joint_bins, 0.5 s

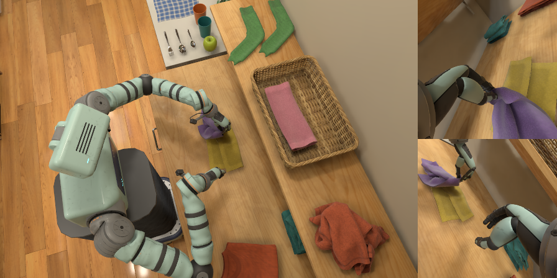R joints 54 49 -39 135 83 -116 96, 424 -108 991, 3 1 -100, 94 34 3, 33, tips 13 17 104, 18 62 105, 3 62 105. L joints 45 40 -32 104 73 -78 30, 536 110 914, 9 -8 -99, -74 66 -12, 1, tips 14 -28 105, 18 -43 106, 7 -42 106. Torso joints 249. Base. Camera 358 -400 2130, 8 37 -93, 96 -29 -4

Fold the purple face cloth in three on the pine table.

124 134 133 131 130 132 124 103 128 128 128 128 128 128 128 128 128 134 112 113 97 133 138 90 0 128 128 128 128 128 128 128 128 128 128 128 128 128
